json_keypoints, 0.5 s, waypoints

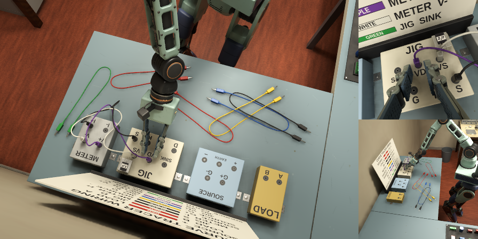R 640 158 893, 63 19 -75, 29 -96 1, 26. Base. Camera 729 342 1772, -23 -18 -95, -58 81 -1
{"arm": {"points": [564.7, 135.6, 982.8, 633.8, 179.8, 892.3, 647.2, 135.9, 892.7]}, "base": [0.0, 0.0, 0.000]}

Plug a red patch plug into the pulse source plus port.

{"arm": {"points": [523.0, 139.6, 1048.3, 551.2, 155.7, 930.5, 577.9, 119.8, 940.9]}}
